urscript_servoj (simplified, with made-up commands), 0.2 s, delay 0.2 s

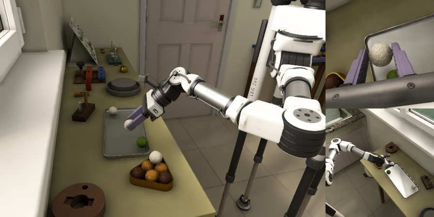R joints -36 83 95 129 139 69 -67, 690 -274 918, 58 -41 -70, -58 -82 0, 40. Torso joints 640. Camera 1079 306 1352, -59 -65 -48, -76 65 6
servoj([-0.6202, 1.4543, 1.6502, 2.2595, 2.4246, 1.2046, -1.1618])
rq_move(163)
set_torso([0.640])

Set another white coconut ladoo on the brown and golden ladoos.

servoj([-0.8453, 1.4689, 1.6651, 2.3202, 2.4185, 1.2060, -1.1755])
rq_move(168)
